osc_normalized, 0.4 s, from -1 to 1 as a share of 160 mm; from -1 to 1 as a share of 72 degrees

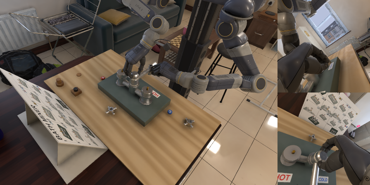R 468 -1 173, 2 1 -100, 96 -27 1, 30, tips 14 24 124, 24 69 126, 6 69 125, -10 43 56, -22 42 51. L 345 28 125, 13 -70 -70, -12 69 -71, 0, tips 15 -42 124, 24 -52 125, 6 -50 125, -10 -41 61, -22 -40 55. Base. Camera 938 414 713, -53 -43 -73, -68 73 7

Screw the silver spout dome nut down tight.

[-0.004, 0.000, 0.000, -0.004, -0.003, -0.156, 0.69, 0.000, 0.000, 0.000, 0.000, 0.000, 0.000, 0.000, 0.000, 0.000, 0.000, 0.000, 0.000, 0.000, 0.000, 0.000, 0.000, 0.002, 0.000, 0.000, 0.000, 0.000, 0.99, 0.000, 0.000, 0.000, 0.000, 0.000, 0.000, 0.000, 0.000, 0.000, 0.000, 0.000, 0.000, 0.000, 0.000, 0.000, 0.000, 0.000, 0.000]
